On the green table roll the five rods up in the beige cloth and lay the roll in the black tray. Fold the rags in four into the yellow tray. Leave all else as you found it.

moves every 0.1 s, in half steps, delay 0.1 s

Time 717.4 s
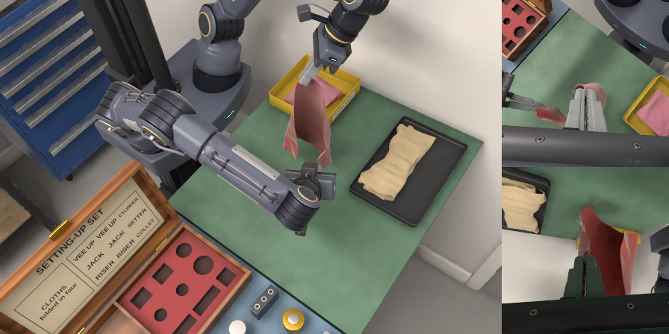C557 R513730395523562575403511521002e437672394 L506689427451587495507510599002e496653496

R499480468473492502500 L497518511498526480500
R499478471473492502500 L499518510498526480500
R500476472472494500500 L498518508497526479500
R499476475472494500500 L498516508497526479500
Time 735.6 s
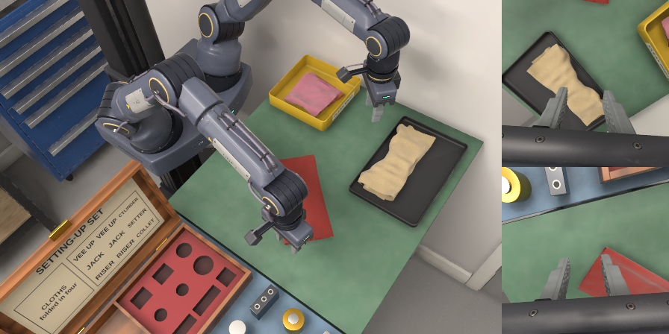C557 R495748358500600500436500577038e443664411 L550724431500600500488500599044e504660495

R526524536500534500500
R523524535500534500500
R522526533500534500505
R521532531502532499500
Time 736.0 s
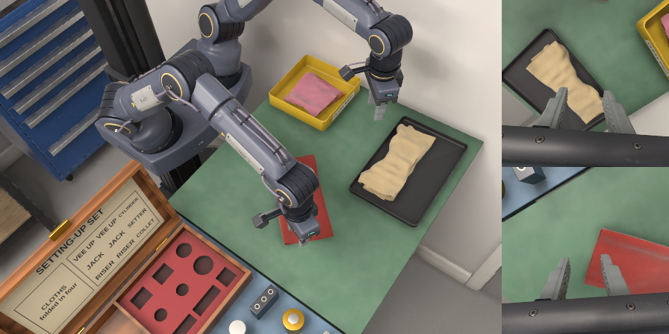C557 R499753364499600500454500589038e446666415 L551724432500600500488500599044e504660495

R519536528503528501500
R514544527505526501500
R513548525505524501500
R511548522505524501500
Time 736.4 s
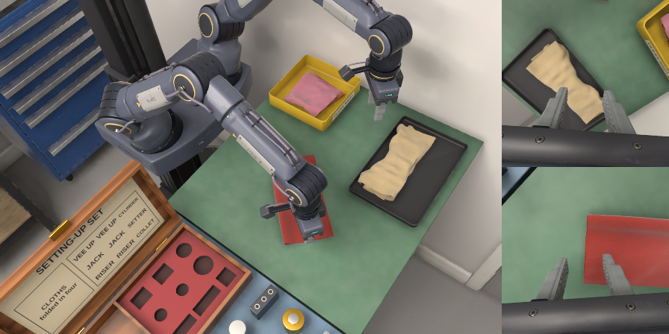C557 R503761369499600503473497596043e451670417 L551724432500600500488500599044e504660495

R510544520505522501500
R507532515504516500500
R503522510502510499500
R500512507502506499500
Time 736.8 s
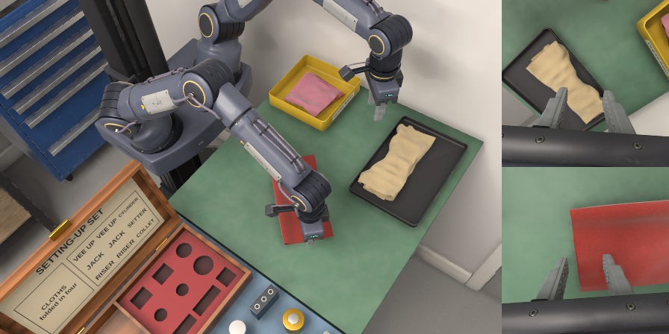C557 R506769373499600506487494599043e455675417 L551724432500600500488500599044e504660495

hold
hold
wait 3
R499498498 L497498499
L496498498
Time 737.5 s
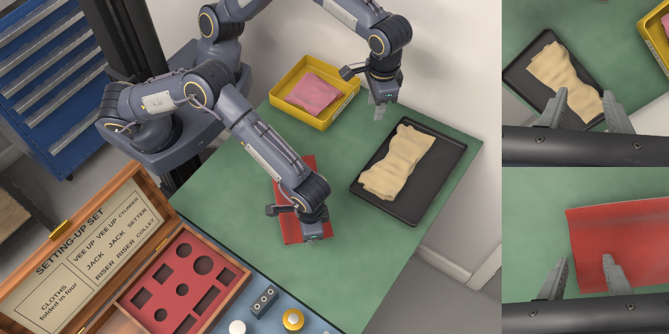C557 R506770373499600507488493599043e455676417 L551724432500600500488500599044e504660495

R497498499
hold
hold
R498504501
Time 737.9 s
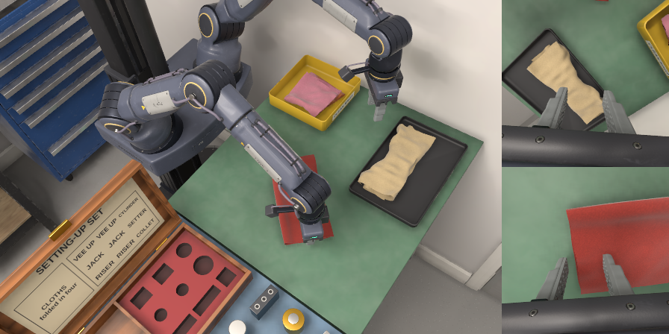C557 R506770373499600507488493599043e455676417 L550724431500600500488500599044e504660494

R498508501
R498516501
R498518501
R497518499
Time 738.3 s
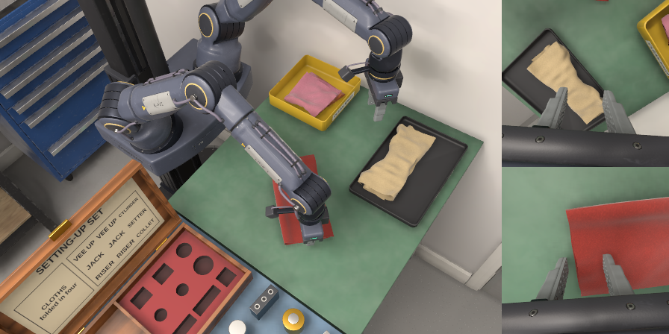C557 R506773373499600507488493599043e456677416 L550724431500600500488500599044e504660494

R498514501
R498510501
hold
hold
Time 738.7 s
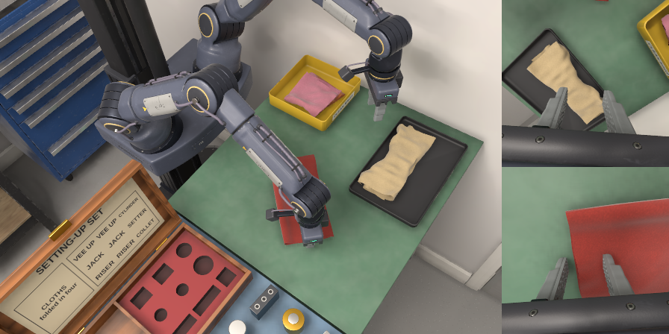C557 R506775373499600507488493599043e456678416 L550724431500600500488500599044e504660494

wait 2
R497504502500500500496
R498504504
R497504507503500501492
hold
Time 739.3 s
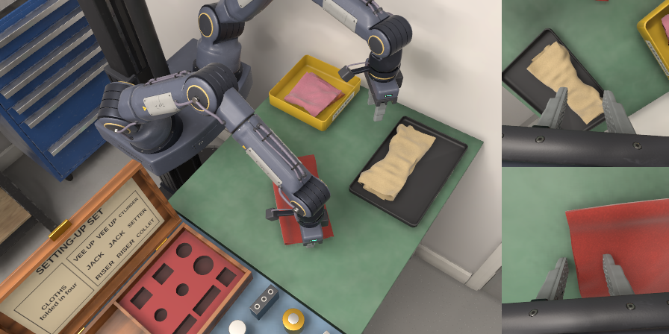C557 R506775373499600506488494599039e456678417 L550724431500600500488500599044e504660494

R497504511505500501496
R497504514505500501500
R497504514505500501495
R497504514507498500500
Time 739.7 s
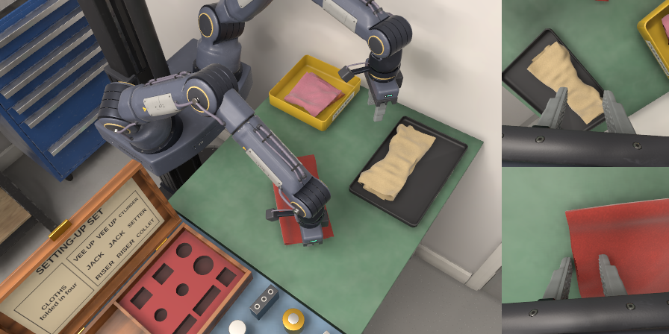C557 R506775373499600507489493599029e456678416 L550724431500600500488500599044e504660494

R497504514508498502493
R497504514508500502500
R497504514508500502496
R497506514510500501500
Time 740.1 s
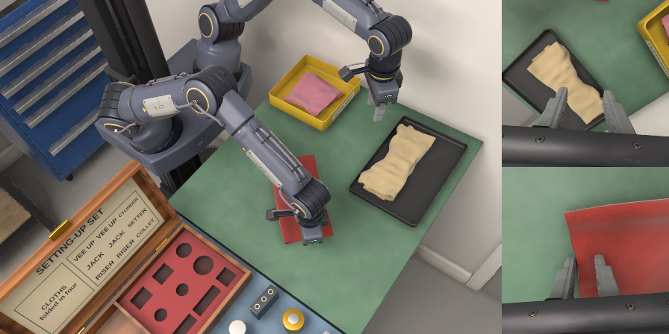C557 R505775374498599510488490599020e456678415 L550724431500600500488500599044e504660494

R497506514510500501494
R498506515511500503500
R496506516513498502495
R498506515513498502500
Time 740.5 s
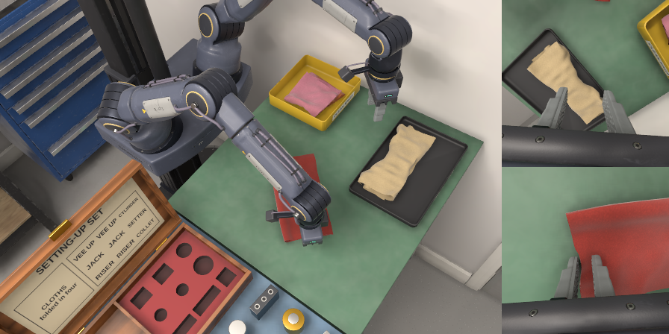C557 R505775375498599515489485598012e456679413 L550724431500600500488500599044e504660494

R498506515510500501496
R498506515
R498506515505500501497
R498504515
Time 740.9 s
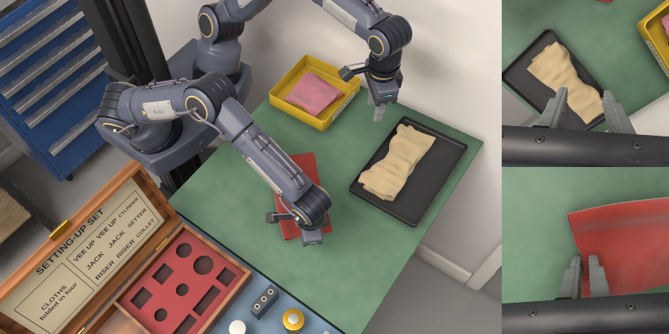C557 R505775376498598519489481598009e456680412 L550724431500600500488500599044e504660494

R497504511
hold
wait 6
R498502504
R498502504500500500506
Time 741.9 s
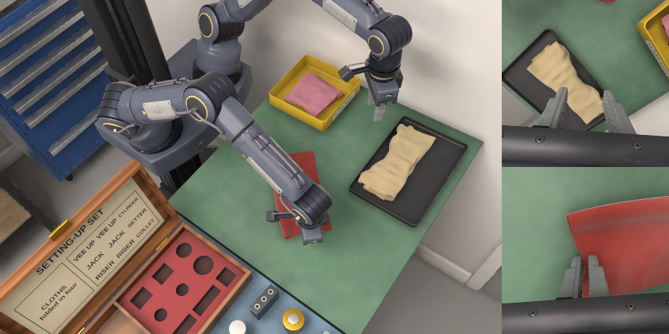C557 R505775377497598520488479597008e456680412 L550724431500600500488500599044e504660494

R498500501
R497500499500500500512
R497498499
R498498497497500499506
R498496497495500499500
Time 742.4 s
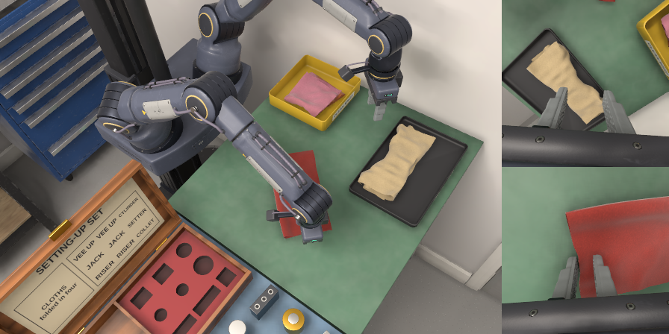C557 R505775378497598521488479597019e456680412 L550724432500600500488500599044e504660494

R497494499492500498506
R497492502490500499500
R498492504490500499506
R499492505490500499500
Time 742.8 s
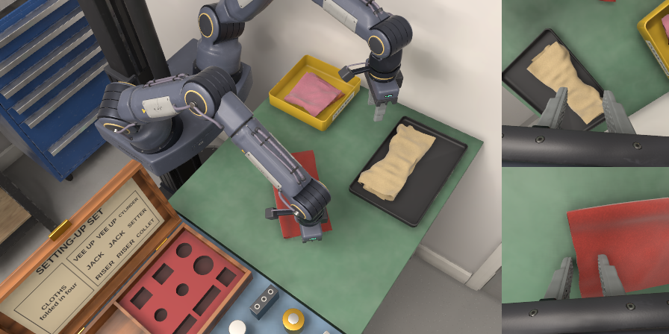C557 R505774377498599515488485598036e455677416 L550724431500600500488500599044e504660494

R498492504490500499500
R498492504490500499500
R498492501490500499506
R499494503492500498500
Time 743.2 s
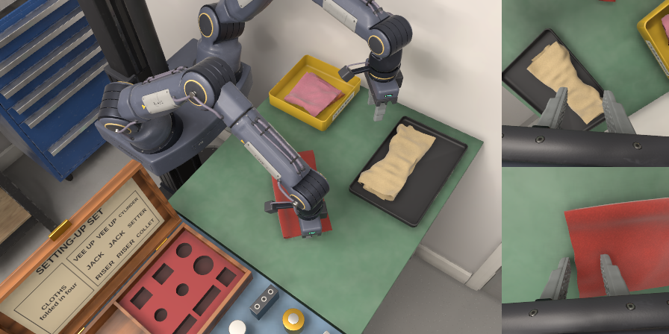C557 R505772378499600509488491599037e455675419 L550724431500600500488500599044e504660494

R498496504495500499500
hold
hold
hold
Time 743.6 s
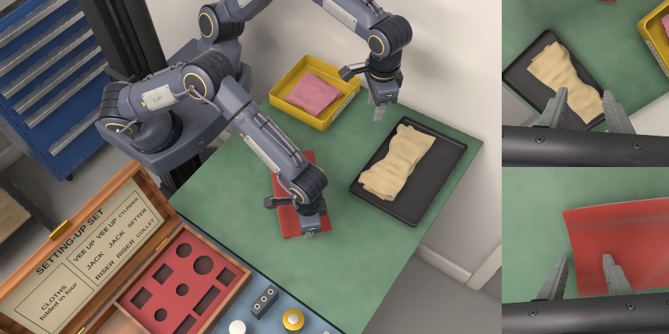C557 R505772378499600505488495599043e455673421 L550724431500600500488500599044e504660494

R497502499
R498506501
R498510501
R498512501
R498512501
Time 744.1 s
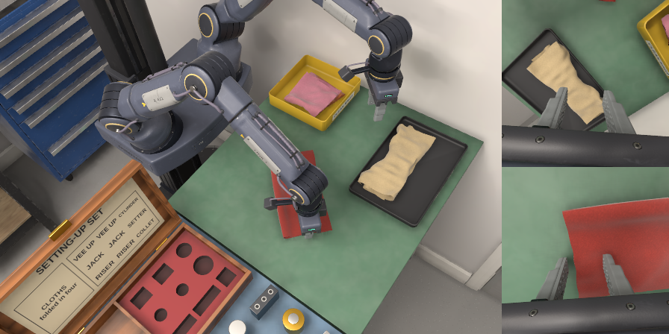C557 R505773378499600505488495599043e456674421 L550724431500600500488500599044e504660494

R498512501
R498508501
hold
hold
